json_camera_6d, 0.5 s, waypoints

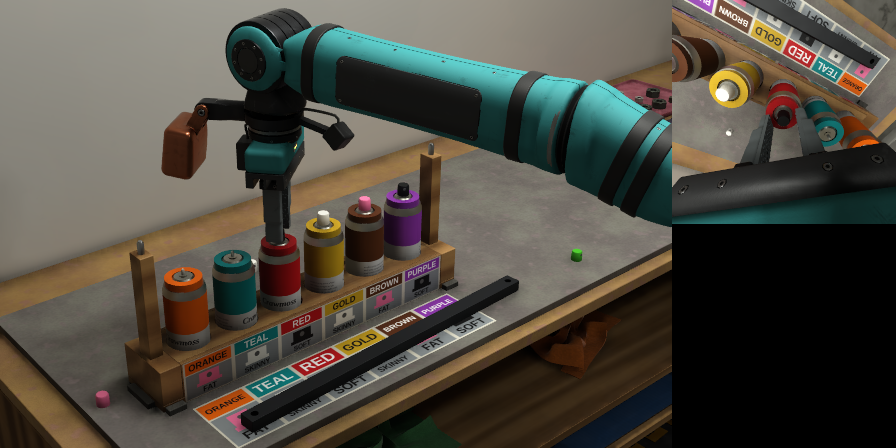R -72 2 1262, 1 90 44, -19 44 -88, 30. Base. Camera 738, -1 -90 -44
{"arm": {"position": [-0.072, 0.002, 1.262], "rotation": [0.982, 0.078, -0.171, -0.188, 0.437, -0.880], "gripper": 0.030}, "base": [0.000, 0.000, 0.000]}

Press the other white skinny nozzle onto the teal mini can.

{"arm": {"position": [-0.088, -0.034, 1.304], "rotation": [0.982, 0.077, -0.171, -0.187, 0.437, -0.880], "gripper": 0.033}, "base": [0.000, 0.000, 0.000]}
